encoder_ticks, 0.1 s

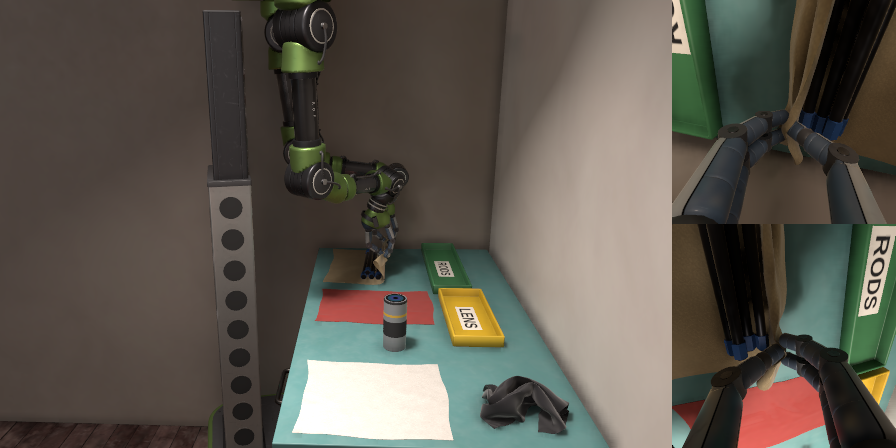R joints -35 -5 91 19 -102 51, 355 -18 884, 25 -6 -97, 93 -24 26, 0, tips 0 -8 146, 12 3 147, -12 3 146. L joints -9 0 82 -3 -111 -6, 423 172 861, 19 -5 -98, -95 25 -19, 0, tips 0 9 145, 12 -3 146, -12 -3 147. Torso joints 812. Base. Camera -136 -1674 1491, 19 94 -28, 98 -20 -1
1647,1994,3087,2268,885,2631,0,0,-8,146,12,3,147,-12,3,146,1950,2047,2982,2013,789,1975,0,0,9,145,12,-3,146,-12,-3,147,812,0,0,2048

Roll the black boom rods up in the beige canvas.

1605,1963,3121,2258,911,2670,0,0,16,132,12,-16,137,-12,-13,137,1956,1989,3056,2014,813,1969,0,0,-15,132,12,13,138,-12,15,137,812,0,0,2048
